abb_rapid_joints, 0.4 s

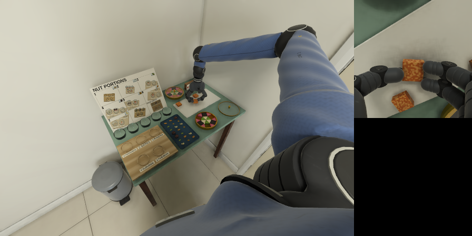R joints 96 57 -116 86 -69 4 53, 783 -558 833, 0 0 -100, 41 91 0, 27, tips 0 -26 158, 15 24 160, -15 24 160. Torso joints 722. Base. Camera 127 -46 1536, 59 -32 -74, -47 -88 0
MoveAbsJ [96.0,57.4,-116.2,85.6,-69.1,4.3,52.6], vmax, fine, tool0;
g_MoveTo 27.4;
Set_thumb [0.0,-25.8,158.2];
Set_index [15.2,24.2,159.9];
Set_middle [-15.2,24.0,160.1];
Set_torso [721.7];
Set_base [0.0,0.0,0.0];

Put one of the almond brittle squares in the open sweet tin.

MoveAbsJ [99.9,63.8,-118.6,95.7,-70.2,2.3,44.1], vmax, fine, tool0;
g_MoveTo 12.0;
Set_thumb [0.0,-20.7,156.2];
Set_index [15.2,19.7,158.4];
Set_middle [-15.2,18.4,158.1];
Set_torso [723.3];
Set_base [0.1,0.0,0.0];
